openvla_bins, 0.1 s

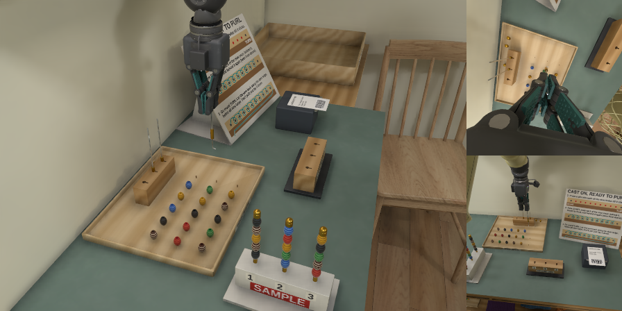R -53 -113 881, -1 82 57, 94 20 -27, 1. Base. Camera 1443, 0 -82 -57

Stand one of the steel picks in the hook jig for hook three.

151 125 135 128 128 128 0 128 128 128
